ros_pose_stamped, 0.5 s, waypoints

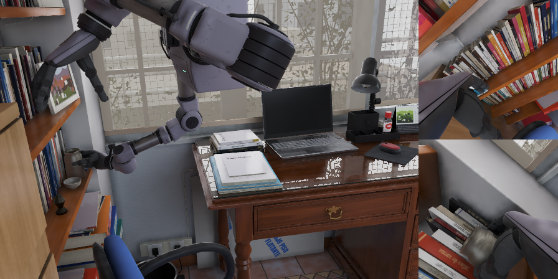R 477 -418 913, 99 11 1, 11 -99 0, 66, tips 15 5 125, 24 86 126, 5 87 125, -14 88 122, -36 86 110. L 381 347 1328, 0 0 -100, -100 0 0, 96, tips 15 12 123, 26 -105 124, 5 -106 125, -16 -106 122, -40 -102 103. Base. Camera 320 1127 1490, -25 -91 -34, -96 29 -5
right_pose: {position: {x: 0.4773, y: -0.4179, z: 0.9128}, orientation: {x: -0.704, y: -0.037, z: -0.708, w: 0.039}}
right_gripper: {position: 0.0659}
right_thumb: {thumb_x: 0.0148, thumb_y: 0.0053, thumb_z: 0.1248}
right_index: {index_x: 0.0240, index_y: 0.0858, index_z: 0.1261}
right_middle: {middle_x: 0.0050, middle_y: 0.0866, middle_z: 0.1252}
right_ring: {ring_x: -0.0144, ring_y: 0.0877, ring_z: 0.1218}
right_little: {little_x: -0.0361, little_y: 0.0855, little_z: 0.1098}
left_pose: {position: {x: 0.3812, y: 0.3474, z: 1.3279}, orientation: {x: -0.707, y: 0.707, z: 0.000, w: 0.000}}
left_gripper: {position: 0.0960}
left_thumb: {thumb_x: 0.0150, thumb_y: 0.0120, thumb_z: 0.1231}
left_index: {index_x: 0.0259, index_y: -0.1054, index_z: 0.1244}
left_middle: {middle_x: 0.0050, middle_y: -0.1062, middle_z: 0.1253}
left_ring: {ring_x: -0.0161, ring_y: -0.1064, ring_z: 0.1217}
left_little: {little_x: -0.0397, little_y: -0.1020, little_z: 0.1032}
base: {forward: 0.0000, left: 0.0000, turn_left: 0.000}

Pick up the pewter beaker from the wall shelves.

right_pose: {position: {x: 0.4769, y: -0.4177, z: 0.9345}, orientation: {x: -0.706, y: -0.045, z: -0.706, w: 0.034}}
right_gripper: {position: 0.0513}
right_thumb: {thumb_x: 0.0165, thumb_y: 0.0355, thumb_z: 0.1211}
right_index: {index_x: 0.0231, index_y: 0.0698, index_z: 0.1251}
right_middle: {middle_x: 0.0050, middle_y: 0.0755, middle_z: 0.1235}
right_ring: {ring_x: -0.0144, ring_y: 0.0817, ring_z: 0.1218}
right_little: {little_x: -0.0362, little_y: 0.0846, little_z: 0.1096}
left_pose: {position: {x: 0.3814, y: 0.3472, z: 1.3277}, orientation: {x: -0.707, y: 0.707, z: 0.000, w: 0.000}}
base: {forward: 0.0000, left: -0.0002, turn_left: 0.000}
